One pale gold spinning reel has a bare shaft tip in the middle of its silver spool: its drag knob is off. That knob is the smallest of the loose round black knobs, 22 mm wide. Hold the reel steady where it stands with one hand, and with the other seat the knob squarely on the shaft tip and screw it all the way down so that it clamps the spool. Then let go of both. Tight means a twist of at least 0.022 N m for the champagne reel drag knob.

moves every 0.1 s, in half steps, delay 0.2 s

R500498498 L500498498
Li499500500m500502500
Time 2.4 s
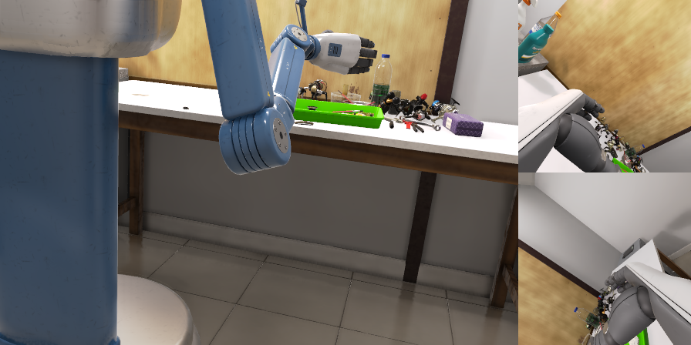C516 R563509640521502598598505479136t521485675i530648677m506649678r482650673l460647646e500554489 L400491696600505503504491401136t521515675i530352677m506351678r482350673l460353646e286546586

Li497500500m500527498r500515502l500503502
R498498498 L498498498i494500500m501562479r501559491l502531509
Li493500499m502575446r502583458l509576494
Lm503552440r503567425l510584454
Lm502521460r501527439l505549435
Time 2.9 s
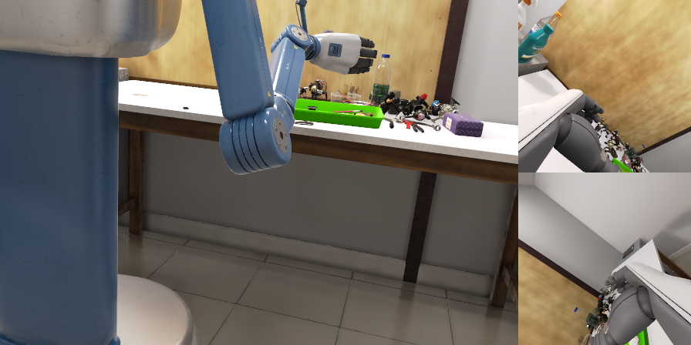C516 R563509640521502598598505479136t521485675i530648677m506649678r482650673l460647646e500554489 L400491696600505503504491401126t521516675i526351677m506386673r482377674l461364651e286546586

Lm501504485r501505473l502512451
Lm500501491r501500497l500500484
Lr501500497l501500497
Lr500499495l501500497
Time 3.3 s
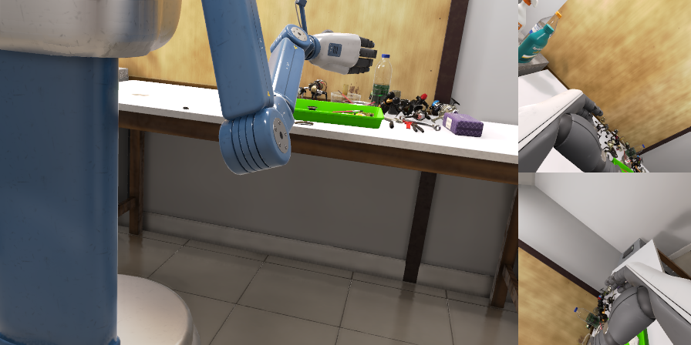C516 R563509640521502598598505479136t521485675i530648677m506649678r482650673l460647646e500554489 L399491696600505503504490401097t521516675i522357678m509438612r485442599l469445591e286546586

Ri501500500m501500500r500485502l500497502 Lr500500497l500499496
Ri503500500m502500500r501441491l502469509 Lr500500497l500500498
Rm503500500r502417458l509424494 Ll500499499
Ri502501500r503433425l510416454 Lr500500499
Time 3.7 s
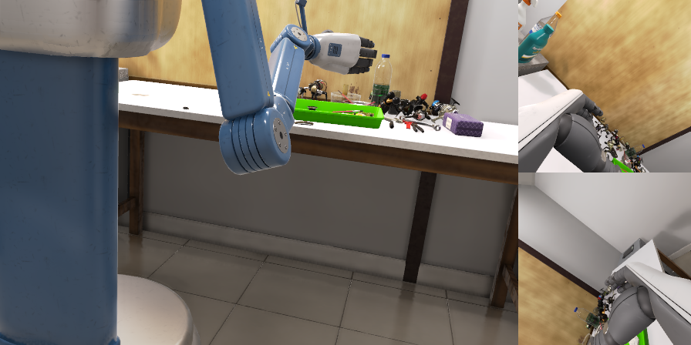C516 R563509640521502598598505479136t521485675i530648677m506649678r482646673l460646646e500554489 L399491696600505503504491401097t521516675i522357678m509438606r486443595l470445586e286546586

Rr502472437l506449436
Rr501496469l501488453
Rr501500493l500501483
Ri501499500r501500497l501501493 Li500499500
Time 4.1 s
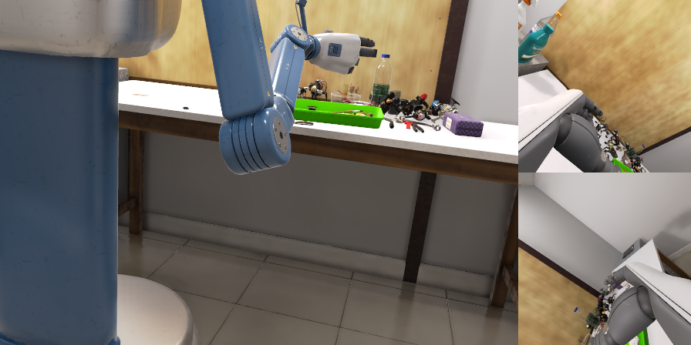C516 R563509640521502598598505479136t521484675i533649677m509649678r485557603l470553606e500554489 L399491696600505503504491401097t521516675i522357678m509438606r486443594l469444585e286546586

R498500508498498502500t500504501i501496501m500496500r500500498l501501495 L503502497503502505500t500497501i500502500
R493502521491496504500t500507501i500494500m500493500 L510510494506506510500t500493501i500506500
R490506535486494509500t500509501i500495499m500490500 L516518491507508516500t500490501i500508500
R486508544481494512500t500510500i500494498m500490500e572494546 L521526490510510521500t500490501i500509500
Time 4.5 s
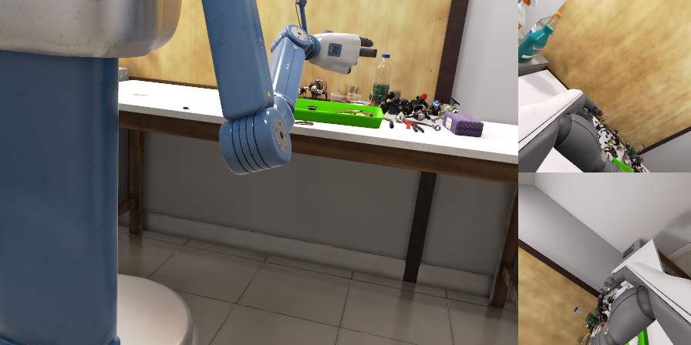C516 R563509640520503598598505480136t521485676i534642679m509648678r486557594l470555586e501554489 L400491696600506503503491400096t521515675i522357678m509438606r486443594l469444585e285545586

R485508552477492511500t500510500i500493499m500490500 L521528488511512523500t500490500i500509500
R485506552475490511500t500510500i500491500m500490500 L523528487511514525500t500490500i500510500
R485506552477490513500t500510500i500490500m500489500e570490572 L523528487511514525500t500490500i500510500
R485508552477490513500t500510500i500490500m500489500e563488577 L523528487513514525500t499490500i499510500
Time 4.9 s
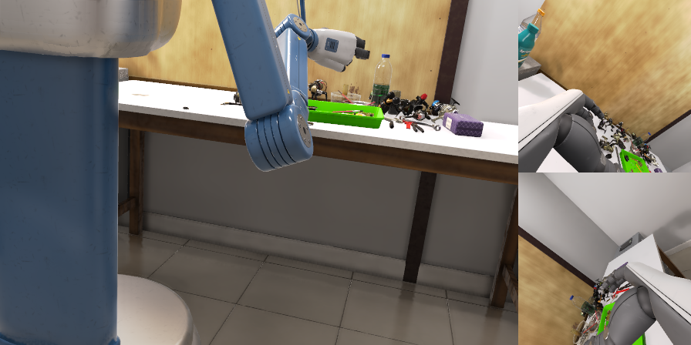C516 R560512650515517597598510483115t522499676i533634678m509635678r486557594l470555585e514553499 L404497694598520497497498400077t522502677i522370678m509438606r486443594l469444585e280541591

R485508552477490513500t500511500i500490500m500489500e556488584 L523528487513514525500t499489500i499510500
R484508554477490513500t500511500i500490500m500490500e551486587 L523528487511512525500t500490500i500511494
R484508554477490511500t500511500i500489500m500490500e544486589 L523528487511512525500t501491499i501511488
R487506552477490511500t500510500i500489500m500490500e537484592 L524528485511514525500t500491494i501510483
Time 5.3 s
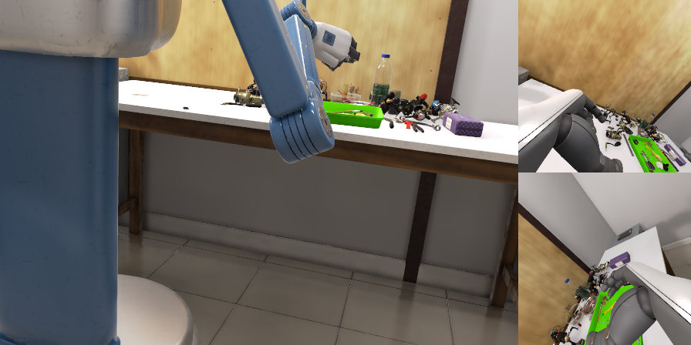C516 R556515662506534594598518487088t522512677i533621678m509621678r486557594l470555585e526552515 L409505691592538489486505401057t521488677i521383678m509438606r486443594l469444585e276535599

R487506552477492513500t500509500i500495500m500495500e531482593 L524528485513514525500t500490486i502508485
R486508554477492513500t500502500i500496500m500495500e526480596 L525526487513512523500t501492483i502508491
R486508554477490513500t500502500i500497500m500496500 L525528487511512523500t500497491i501503497
R486508554477490513500t500499500i500499500m500499500 L526530485511514525500t501497492i500503500
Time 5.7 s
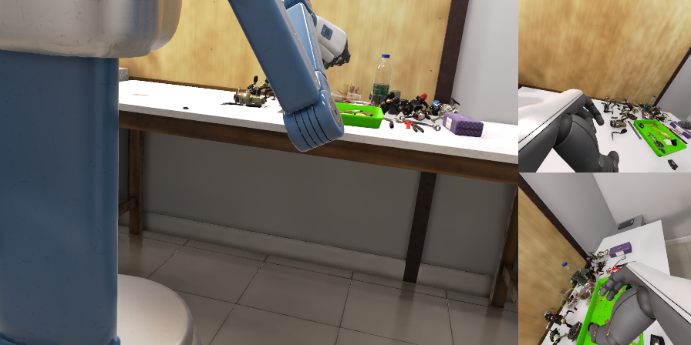C516 R552518674497549587596525490062t522525677i533608678m509609678r486557594l470555585e533549534 L414513689582556485475510404035t522475670i523399660m509438606r486443594l469444585e276531607

R486508554477490511500t500508499i500496500m500497499r500500498l500500498 L526528485511514525500t501495495i500502500
R484508554477490511500t500501500i500499500m500499500r500501500l501500500 L526528485511512525500
R484508556479492514500t500502500i500499500r500501500e506470587 L526528483513512525500t501496498
R486508556479492514500t500499500r500500501l500500501e504468587 L526528483513514523500
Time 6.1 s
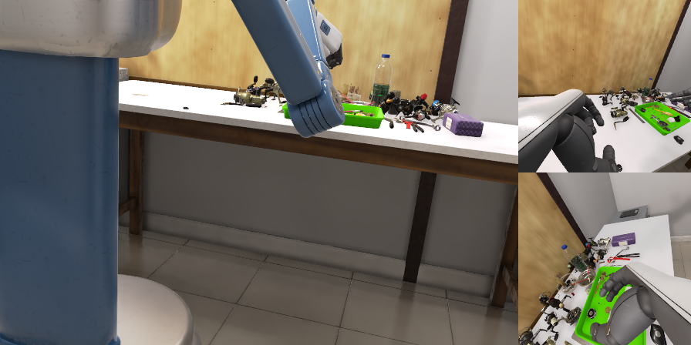C516 R548521686486562577594532491057t522527676i533605678m509606678r486557593l470555584e536545554 L419521686569571483464512407027t523468656i524403657m509438606r486443594l469444585e279529616

R488510555479492512500 L528528484511514523500t500498500
R486508554479492512500 L528530484511512525500t500499500i500501500
R486508556479492512500 L528528484511512525500t500496499i500504498m500500498r500500498l501500498
R486510556477492511500 L526530483513514525500t500499500i500501500m500500499r500501500l501500500
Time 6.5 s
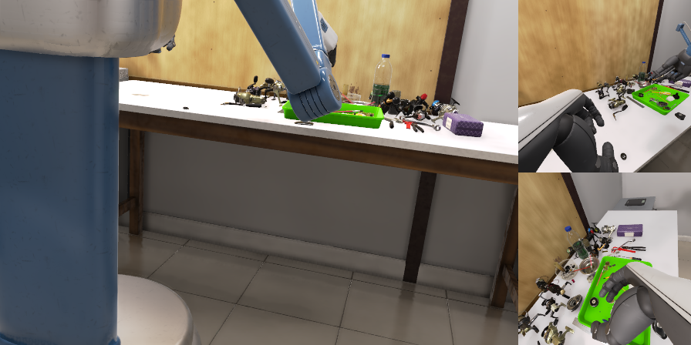C516 R544525698475572565591540491054t522529676i533604678m509605678r486557594l470555585e536539572 L424529683553583484453513413022t524465655i524404657m509438606r486443594l469444585e284528624

R486510556477492511500 L526530483513514523500t500499500
R486510556479492512500 L528530484511512523500m500500501r500500501
R486510554481492512500 L528530484511512525500
R486510554479492512500 L528532484511514525500
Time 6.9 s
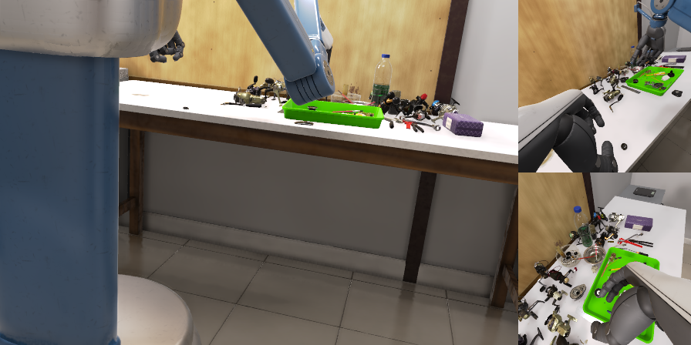C516 R540528710464579549588547489054t522529676i533604678m509605678r486557594l469555585e533530590 L429536680535593488443511419020t524463654i524405656m509439605r486443594l470444585e293529632

R488510557479492512500e486440575 L528534484511514525500
R485510558479494512500e484434574 L528538484513512523500
R486512556479494512500 L526550483511512523500
R486510556481494512500 L524568483510512521500
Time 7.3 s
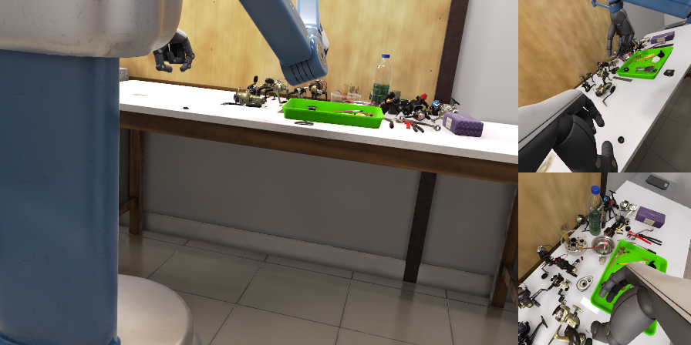C516 R536531722453582533583554487054t522529676i533604678m509605678r486557594l469555585e530519606 L435544678516598493434505425019t524462654i524405657m509439605r486443594l470444585e303529639

R487510548484494509500 L515566487507508514500
R490506537489496506500 L506554491505504507500
R493502521493498503500 L501530496
L500512498
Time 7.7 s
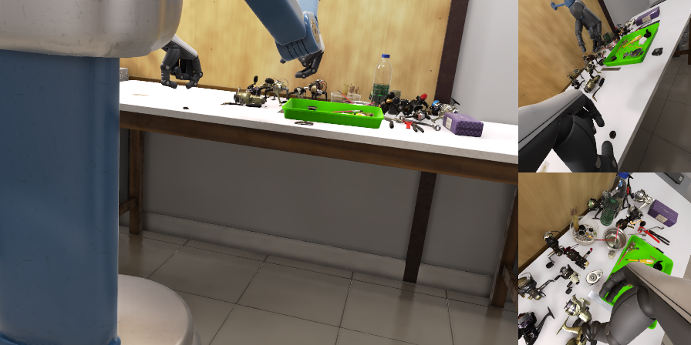C516 R532534733443580517579559483054t522529676i533604678m509605678r486557594l469555585e525504621 L439558675500600499428500431019t524462654i524405657m509439605r486443594l470444585e311532641

hold
hold
hold
hold
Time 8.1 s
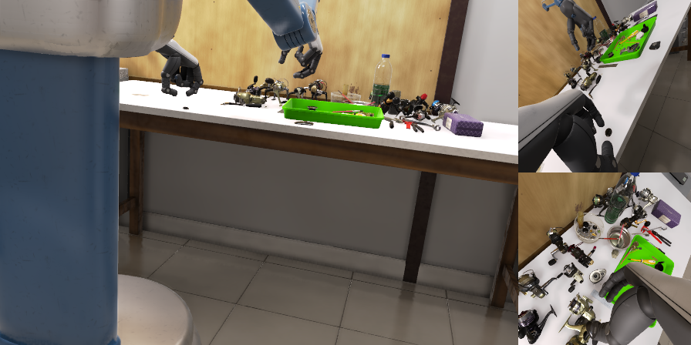C516 R531535736442580513578560481054t522529676i533604678m509605678r486557594l469555585e523499625 L439562675500600500427500431019t524462654i524405657m509439605r486443594l470444585e311533639

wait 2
R499496496 L498496498
hold
R498496498 L498496498
hold
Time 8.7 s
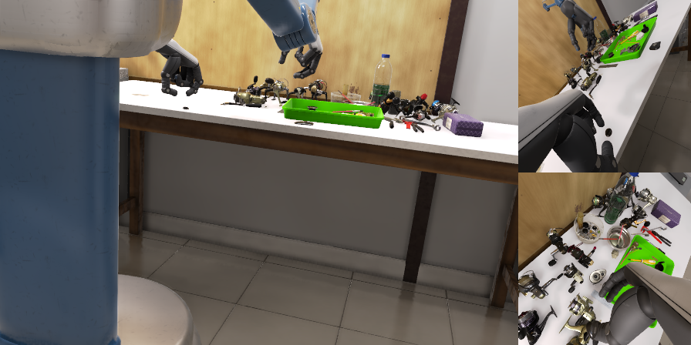C516 R531535736442580514578560481054t522529676i533604678m509605678r486557594l469555585e523499625 L439562675500600500427500431019t524462654i524405657m509439605r486443594l470444585e311533639

hold
R497498497t500499500
R494508499t500501500m500499500 L502504500
R489522502t500505500i500498500m500497500r500500498l501500498 L503508503
R485536505500498500500t500500501i501500500m501500500r500500499l501500500e495498503 L505514503
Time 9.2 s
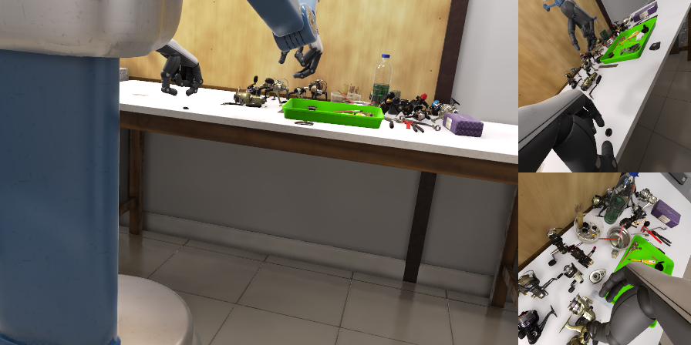C516 R531535736442580514578560482055t522528676i533604678m509605678r486557594l469555585e523499625 L439562675500600500427500431019t524462654i524405657m509439605r486443594l470444585e311533639

R482542508t500505500i500497500m500497500r500500499l501500499e502496500 L505518505
R482544506500498498500t500499500i500500501m500501500r500500501l500500501e495500503 L505520507
R478542506i499500500e487504505 L505520507
R472540504i500501500m500501500e489504504 L504518509
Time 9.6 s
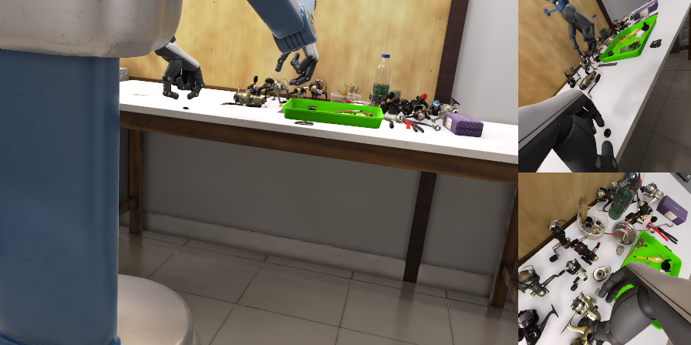C516 R528543737442580513578559482049t522532677i534602678m509602678r486557593l470555584e523500624 L440566677500600500427500431019t524462654i524405657m509439605r486443594l470444585e312534639

R471538504t500501500i500496500m500498500e495502503 L502518509
R477530503t500504500i500495500m500495500e493500505 L502512509
R483518502t500504500i500494500m500495500 L503508507
R490508498t500504500i500494500m500495500
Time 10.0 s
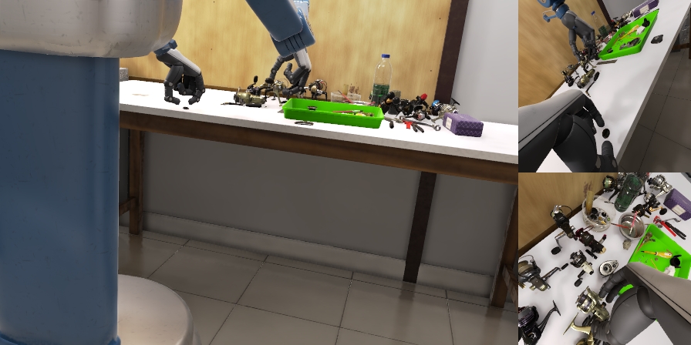C516 R522553739442581512579559483049t522531676i533601678m509602678r486557594l470555585e522503624 L441570679499600500427499431019t524462654i524405657m509439605r486443594l470444585e312535638

Rt500503500i500494500m500495500
Rt500503500i500494500m500495500 L498498498
R500496498t499504500i500494500m500495500
Rt499504500i500499500m500495500
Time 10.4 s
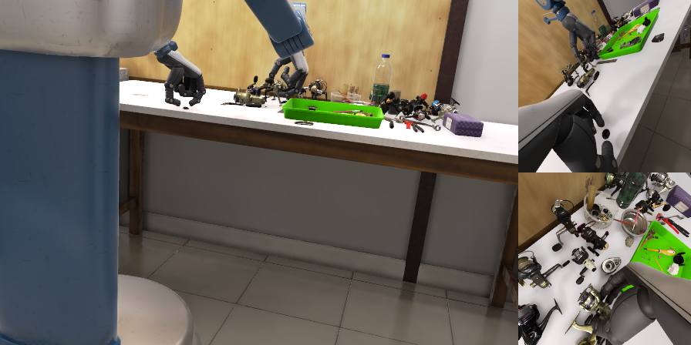C516 R521555739442581513579559483037t522536676i533593678m509595678r486557594l470555585e521504623 L441571680500600500427500431019t524462654i524405657m509439605r486443594l470444585e313535638

Rt500504500m500495500
Rt500504500m500495500
Rt500501500i500498500m500499500
Rt501514496i499491498m500494497r500500498l501500498
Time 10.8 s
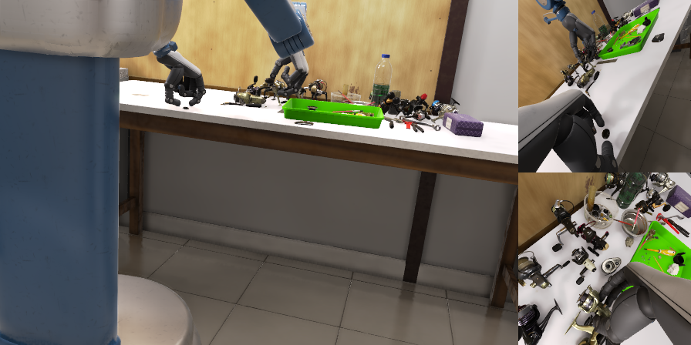C516 R521555739442581513579559483029t521540677i533591678m509589678r486557594l470555585e521504624 L441571680500600500427500431019t524462654i524405657m509439605r486443594l470444585e313535638

Rt503527491i498485495m499488494r500500496l501501496
Rt504536487i498482494m499483492r500500496
Rr500500496l501501496 L500502500
Ri497482494m499482492r500500496l501501497 L502504502
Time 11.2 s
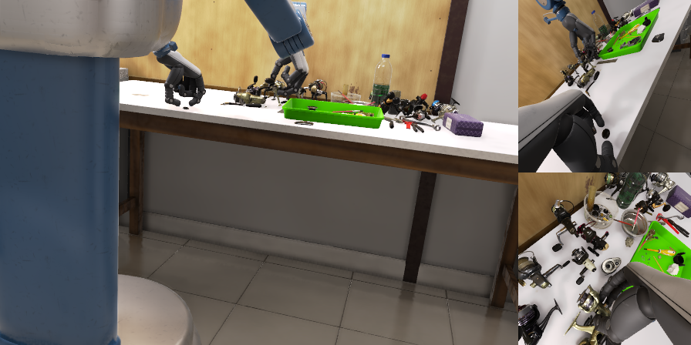C516 R521555739442581513579559483024t521543676i533588678m509588678r486557591l470556582e521504623 L441571680500600500427500431019t524462654i524405657m509439605r486443594l470444585e312535638

Rr500501496l501501497 L501506504
Rr500501496l500501497 L501506504
L499506504
Rr499501496l500501497 L499504504
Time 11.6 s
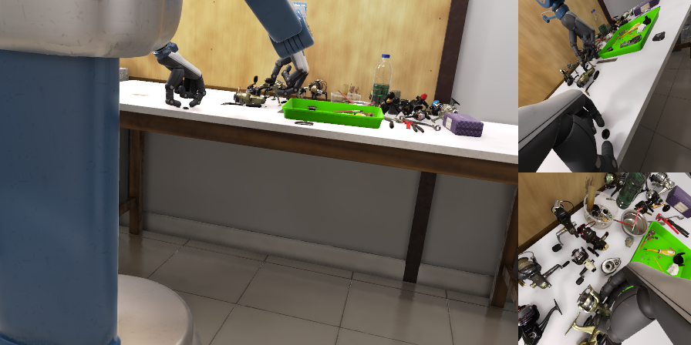C516 R521555739442581513579559483023t521544676i533588678m508588677r486557586l470557577e521504624 L442572681500600500427500431019t524462654i524405657m509439605r486443594l470444585e313535638

L499504504
Rr500501497l500501497 L501506504
L498498498
Rr500502498
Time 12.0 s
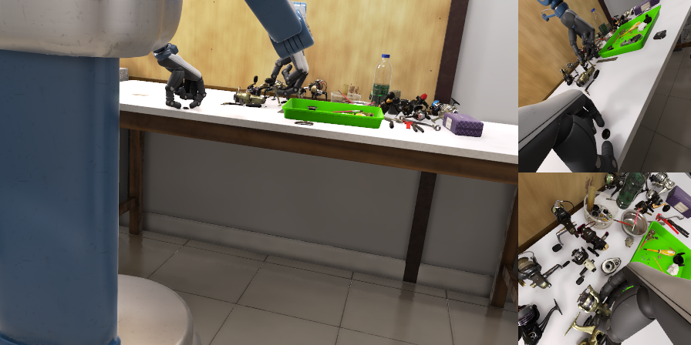C516 R521555739442581513579559483023t521544676i533588678m508588677r486558582l469559574e521504623 L442574682500600500427500431019t524462654i524406656m509439605r486443594l470444585e313536638

Li499498500
Li500499500
L500498498
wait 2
L500500498
hold
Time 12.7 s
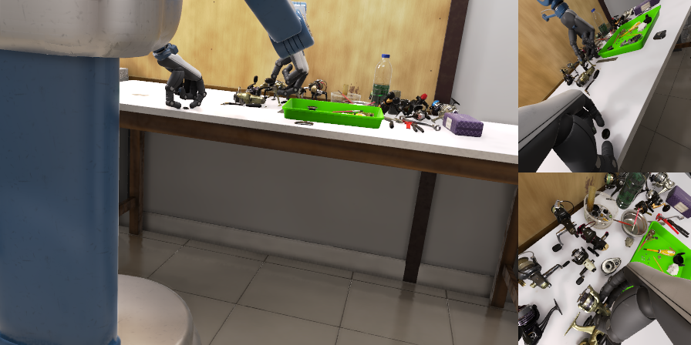C516 R521555739442581513579559483023t521544676i533588678m508588677r486560580l469559572e521504623 L442573681500600500427500431020t524462654i524405656m509439605r486443594l470444585e313536638

hold
Lt501498500i500501500
Lt501495500i500504500
hold
Li500504500
Lt500498500i501504500
Li501504500
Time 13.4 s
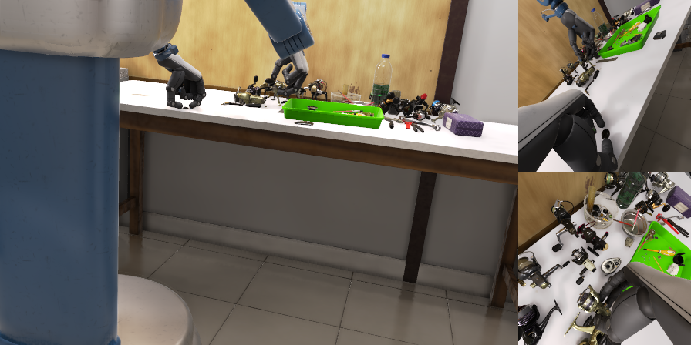C516 R521555739442581513579559483023t521544676i533588678m508588677r486560580l469559572e521504623 L442574681500600500427500431014t525458654i524408656m509439605r486443594l470444585e313536638

Rt503533488i497481493r499501499 Lt499498500i500504500
Lt500498500i500504500
Lt500497500i500504501
Lt500497500i500504501
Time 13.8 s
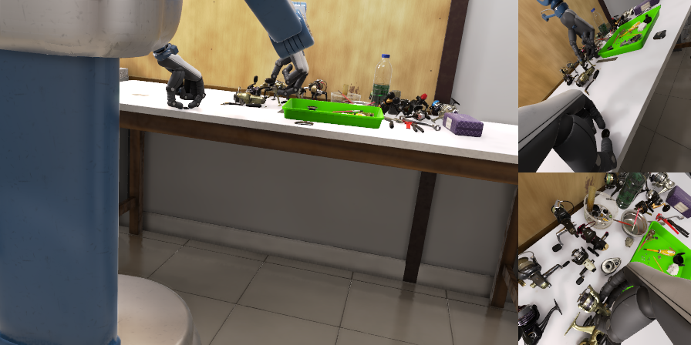C516 R521555739442581513579559483023t521544676i533588678m508588677r486560579l469559572e521504623 L442574681500600500427500431009t524456654i525412656m509439605r486443594l470444585e313536638

Lt500497500i500504500
Lt500497500i501505500
Lt500497500i501505500
Lt500499499i500502499m500499500r500500499l500500499
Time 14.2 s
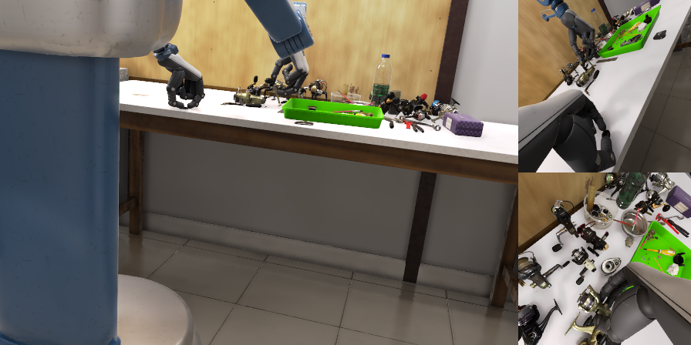C516 R521555739442581513579559483023t521543676i533588678m508588677r485561579l469559572e521504624 L442573681500600500427500431004t524453655i525416657m509439605r486443594l470444585e313536638

L498502498t500497498i500503498m500500496r500500496l500500496
Lm500500495l501500496
Lt501495498i501504498m500500495r500500496l501499496
Lm500500495r500500496l501499496
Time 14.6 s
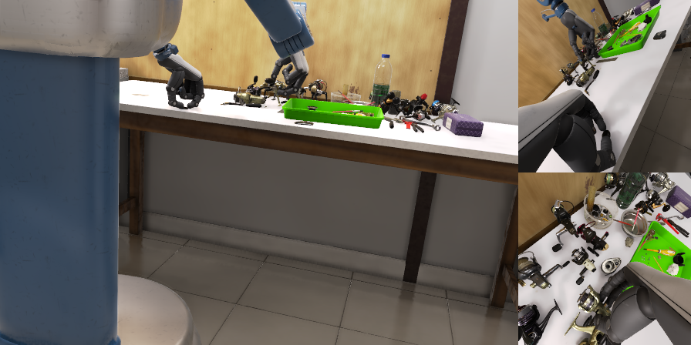C516 R521555739442581513579559483023t521544676i533588678m508588677r485561579l469559572e521504624 L442573681500600500427500431004t524453655i525417657m509438603r486443591l470444582e313536638

hold
Lm500500496r500499496l500499497
Lm500500496r500499496l500499497
R498496498 L498498498
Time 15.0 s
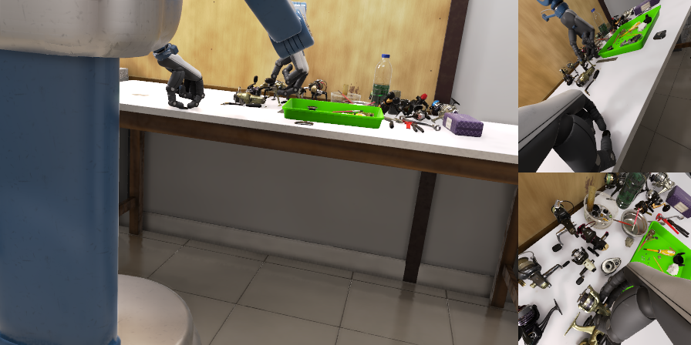C516 R521555739442581513579559483023t521543676i533588678m508588677r485561579l469559572e521504624 L442574681500600500427500431004t524453655i526416656m509438597r486443587l470443578e313536638

R500488498504498499500 L498492498m500499497r499499497l500499498
R502478498511498498500 L498484498
R505468497519498498500 L500476500m500499499r500498499
R507464495526496495500 L500472498
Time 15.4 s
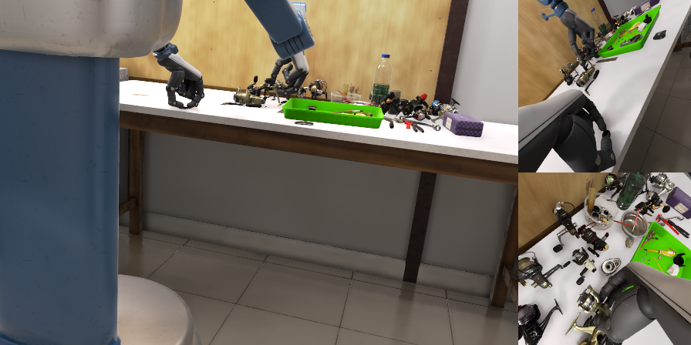C516 R521554739443581514580559485023t521544676i533588678m508588677r485561579l469559572e521504623 L442573681500600500427500431005t525453655i526416656m509438592r486442583l469442575e313536638

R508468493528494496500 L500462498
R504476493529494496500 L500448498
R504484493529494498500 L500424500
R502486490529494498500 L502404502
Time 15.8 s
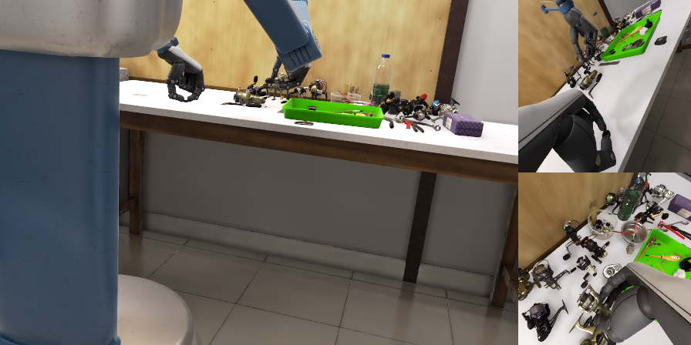C516 R523547739445579527582557498023t521544676i533588678m508588677r485561579l469559572e526512615 L442566681500600500427500431005t525453655i526416656m509437592r486441582l469441574e313534639

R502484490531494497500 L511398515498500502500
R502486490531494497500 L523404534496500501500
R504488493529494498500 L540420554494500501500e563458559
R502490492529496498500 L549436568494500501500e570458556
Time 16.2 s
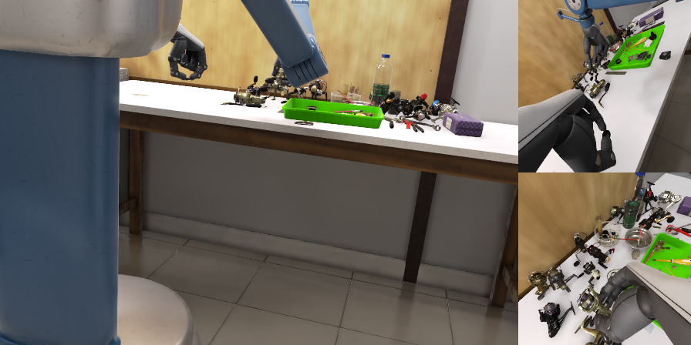C516 R524544739446573542583553514023t521544676i533588678m508588677r485561579l469559572e530521603 L443547684500600500428500431005t525453655i526416656m509437592r486441582l469441574e318529647

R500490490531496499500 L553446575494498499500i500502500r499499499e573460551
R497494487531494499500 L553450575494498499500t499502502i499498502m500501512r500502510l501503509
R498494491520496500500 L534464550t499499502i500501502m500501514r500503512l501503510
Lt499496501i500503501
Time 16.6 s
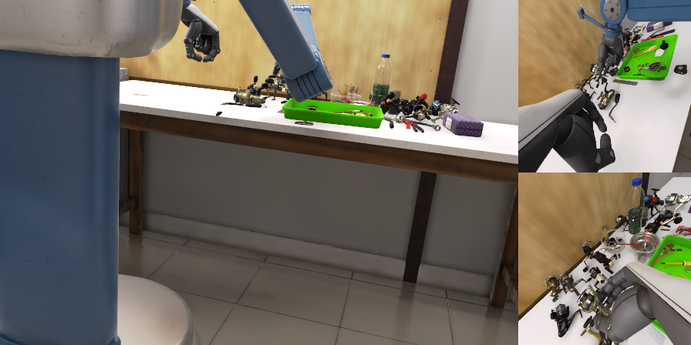C516 R524542738446564554584547528023t521544676i533588678m508588677r485561579l469559572e533530592 L454534699500600494428496431000t525448653i526421655m509437592r486440582l469442575e332521659

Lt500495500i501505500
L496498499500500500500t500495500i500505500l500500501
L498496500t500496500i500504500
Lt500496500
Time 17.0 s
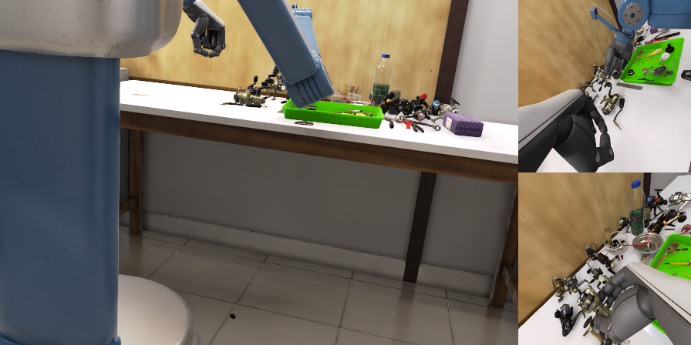C516 R524542738445560557583546532023t521544676i533588678m508588677r485561579l469559572e533533587 L457531703500600493428495431000t524445654i527423657m509438605r486443594l470444584e338517662

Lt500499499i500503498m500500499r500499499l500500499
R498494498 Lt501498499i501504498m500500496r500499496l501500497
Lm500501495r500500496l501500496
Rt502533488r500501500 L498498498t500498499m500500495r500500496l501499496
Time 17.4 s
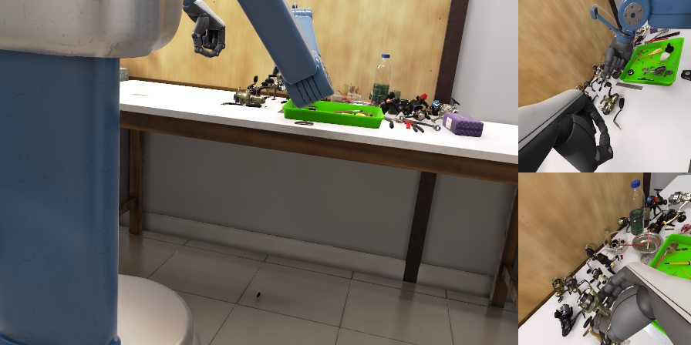C516 R524542738445560557583546532023t521544676i533588678m508588677r485561579l469559572e533533587 L457531703499600493428494431000t524443655i526425657m509438605r486443593l470444584e338517663

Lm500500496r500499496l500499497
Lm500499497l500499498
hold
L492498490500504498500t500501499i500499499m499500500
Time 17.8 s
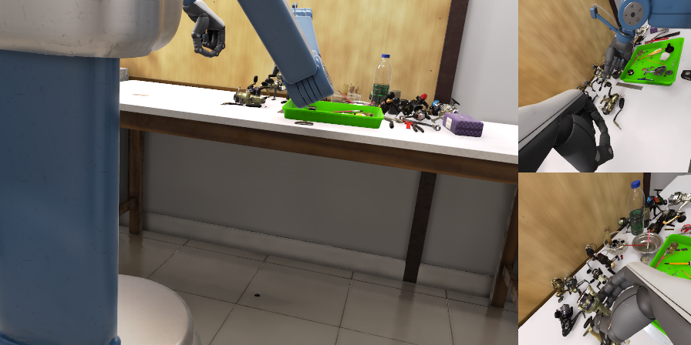C516 R524542738445560557583546532023t520544676i533588678m508588678r486561579l469559572e533533587 L457531703499600493428494431000t524443655i527426657m509438598r486442587l470443579e338517663

L480500477500512498500t500510501i499490500m500500503r500500503l500501502
R498496500497502497500 L469504463502518498500t500517502i498481500m500500507r500502504l501502504
R496496501491504494500 L461506453502524498500t499517500i497481500m500500507r500502505l501502504
R495496505485506495500 L458506448502528498500m500500503r500500503l500500503
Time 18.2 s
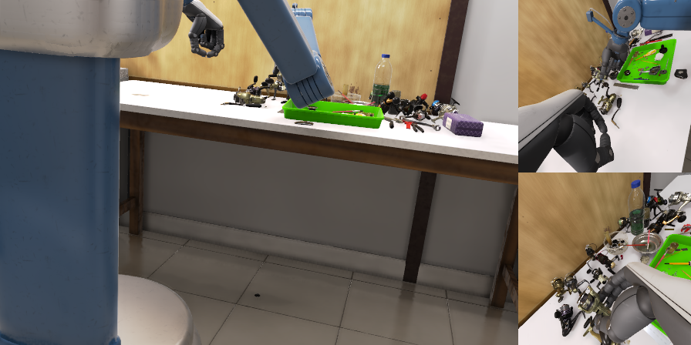C516 R525542738445561557583546531023t520544676i533588678m508588678r486561579l469559572e533533587 L455531700499600494424495435000t524449655i526419657m509438600r486442589l470444580e335517662

R496498507479510493500 L456506448500528500500i499496500m500500502r500499502l500500502
R496498507475510495500t504532489m500482492 L457506446500528500500t500501500i500500499r499499502
R494502507472508496500 L457506446500528500500i500501500l500500501
R495504505472506498500 L457506446500528500500r500500501
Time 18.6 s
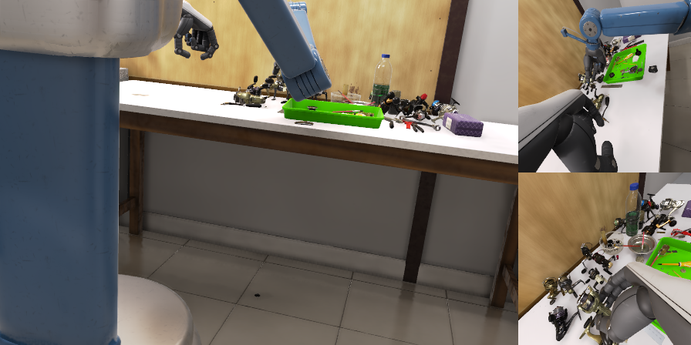C516 R524542739451570552587546521023t520544676i533588678m508588678r486561579l469559572e532529593 L446532689499600496413497451021t523463655i524404657m509438605r486443593l470445584e324519658

R497506503471506500500 L458506446498528498500
R497506503471506502500 L457506446498528498500
R497506503472504504500 L457506446500528500500
R495506505472504504500 L457508446500528500500
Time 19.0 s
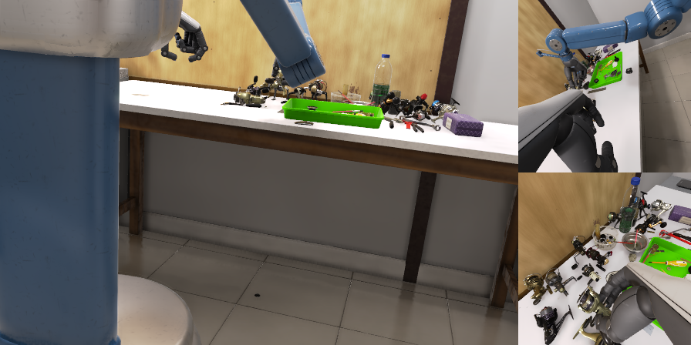C516 R524545739453579539587548506023t520544676i533588678m508588678r486561579l469559572e528522605 L437534678500600498405499470020t524463655i524405657m509438606r486443594l469445585e312519654

R495510503472506504500 L458506446500528500500
R495512503473506502500 L463506453498524500500
R496516501473504502500e480438555 L471504463498520500500
R496516501477504503500e486438548 L482502478498512500500
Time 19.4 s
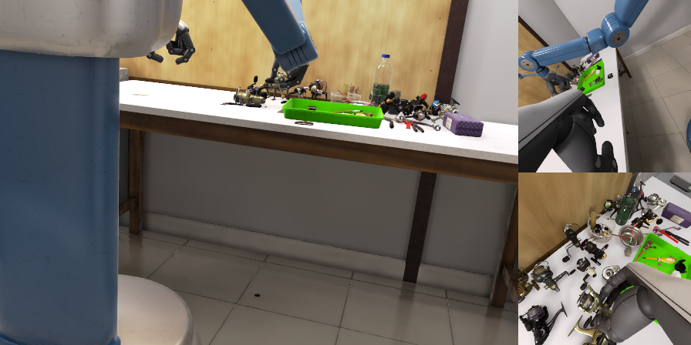C516 R522548740451584523585552493023t520544676i533588678m508588678r486561579l469559572e524512616 L429536666500600500400500490020t524463655i524405657m509438606r486443594l470445585e301518649

R498516498483504502500e488452536 L494500489
R499512496489502502500e489470524
R499508496e491486514
R498506498e492494507
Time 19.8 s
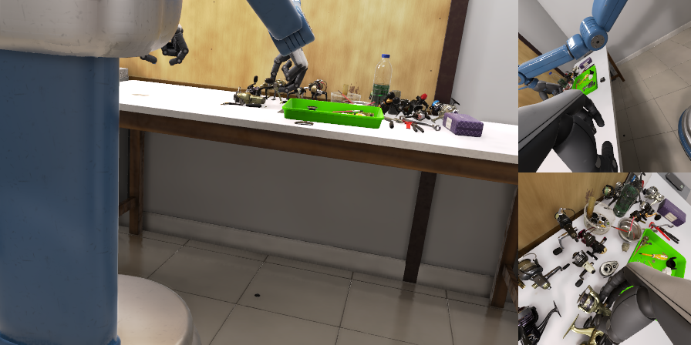C516 R521553739449586510584552482023t520544676i533588678m508588678r486561579l469559572e521502625 L426537663501600500400501497020t524463655i524405657m509438606r486443594l470445585e296517646

R498504498
hold
R501498496
Rt505532489i498480493
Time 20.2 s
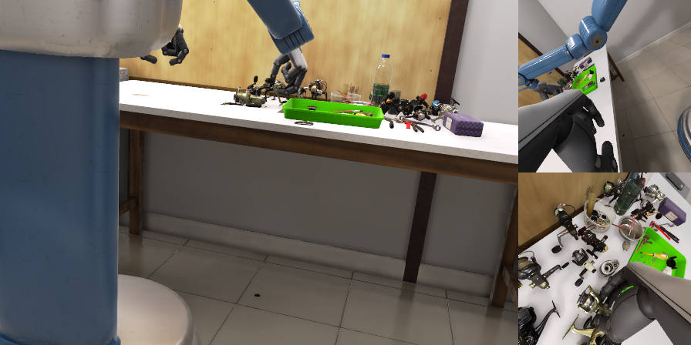C516 R521554739449586509584552482023t520544676i533588678m508588678r486561579l469559572e520501625 L426537663500600499400500497020t524463655i524405657m509438606r486443594l470445585e296517647

hold
hold
hold
hold
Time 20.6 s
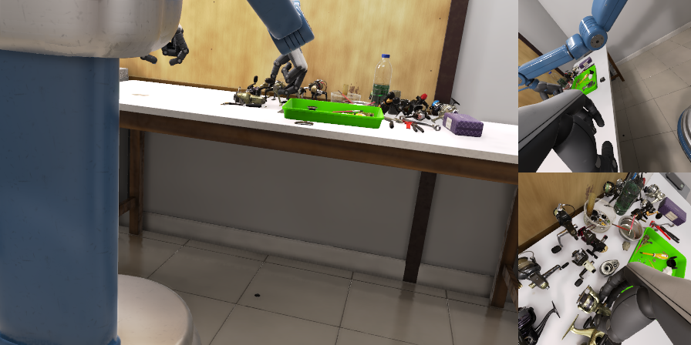C516 R521554739449586510584552482023t521544676i534587678m508588678r486561579l469559572e520501625 L426537663500600499400500497020t524463655i524405657m509438606r486443594l470445585e296517647

hold
R501498496
R501498496500500498500
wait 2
Rt503523493i497486495m500487495
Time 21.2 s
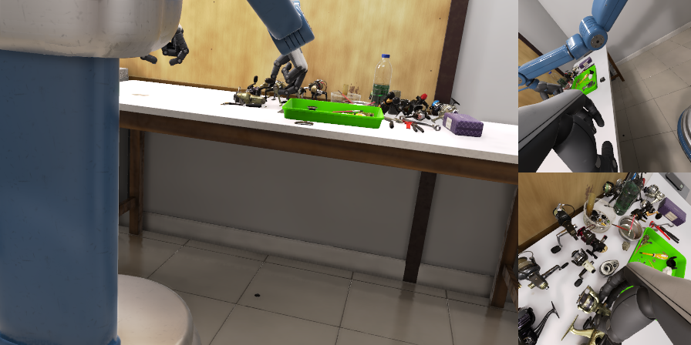C516 R521555739450586510584551482023t521544676i535587678m508588677r486561579l469559572e521501625 L426537663500600499400500497020t524463655i524405657m509438606r486443594l470445585e296517647

Rt501507499i499496499m500496499
Rt500499500i500501500m499500500
Rm500501500
Ri500501500
Rt500500499m500501500
Rt500497500i500503500m500503500
Rt500493500i500509499m500508499r500499502l500499502
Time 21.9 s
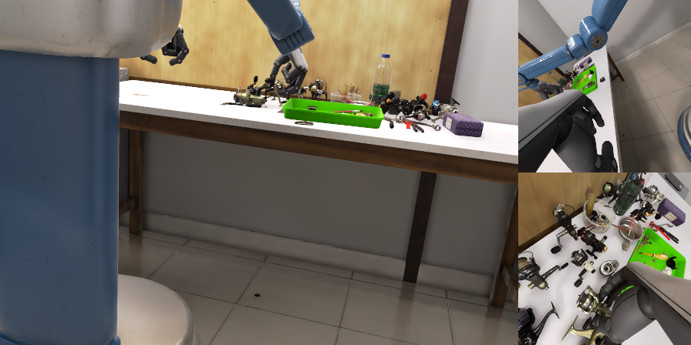C516 R521555739450586510584551482027t521541676i535590678m509590678r486561579l469559572e521501625 L426537663500600499400500497020t524463655i524405657m509438606r486443594l470445585e296517647

Rt500489501i499511500m500511500r500499505l501497507
Rt500490501i499510500m500510500r500495507l501498505
Rt500495500r500498508l502497505
Rr500500505l501498504
